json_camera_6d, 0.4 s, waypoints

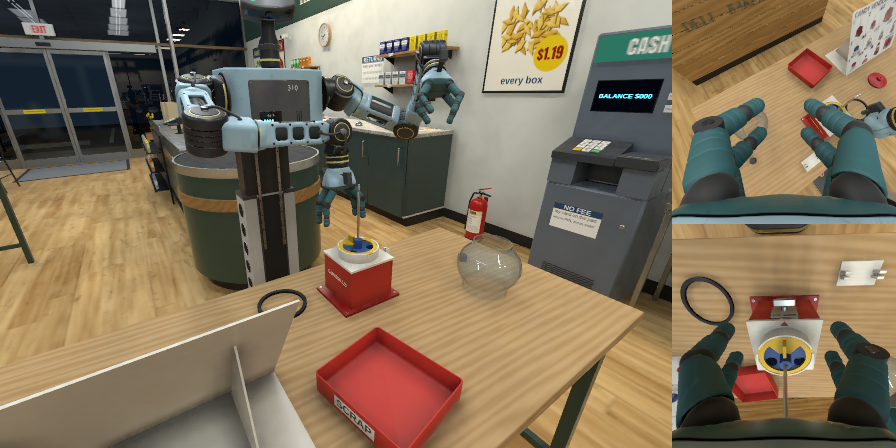R 15 -22 878, 7 96 28, 86 -21 48, 100, tips 19 -59 131, 19 57 132, -19 57 132, -19 -57 132. L 263 -278 813, -3 91 -41, -100 -1 5, 40, tips 19 28 131, 19 -28 131, -19 -28 131, -19 28 131. Base. Camera 519, -1 -92 -38
{"right": {"position": [0.015, -0.022, 0.878], "rotation": [-0.513, -0.207, 0.833, 0.855, -0.207, 0.475], "gripper": 0.100, "thumb": [0.019, -0.059, 0.131], "index": [0.019, 0.057, 0.132], "middle": [-0.019, 0.057, 0.132], "ring": [-0.019, -0.057, 0.132]}, "left": {"position": [0.263, -0.278, 0.813], "rotation": [-0.043, -0.413, -0.910, -0.999, -0.008, 0.051], "gripper": 0.040, "thumb": [0.019, 0.028, 0.131], "index": [0.019, -0.028, 0.131], "middle": [-0.019, -0.028, 0.131], "ring": [-0.019, 0.028, 0.131]}, "base": [0.000, 0.000, 0.000]}

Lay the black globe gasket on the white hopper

{"right": {"position": [-0.023, -0.047, 0.878], "rotation": [-0.308, -0.343, 0.888, 0.951, -0.151, 0.272], "gripper": 0.112, "thumb": [0.019, -0.080, 0.122], "index": [0.019, 0.080, 0.122], "middle": [-0.019, 0.080, 0.122], "ring": [-0.019, -0.080, 0.122]}, "left": {"position": [0.263, -0.279, 0.813], "rotation": [-0.044, -0.413, -0.910, -0.999, -0.006, 0.051], "gripper": 0.040, "thumb": [0.019, 0.028, 0.131], "index": [0.019, -0.028, 0.131], "middle": [-0.019, -0.028, 0.131], "ring": [-0.019, 0.028, 0.131]}, "base": [0.000, 0.000, 0.000]}
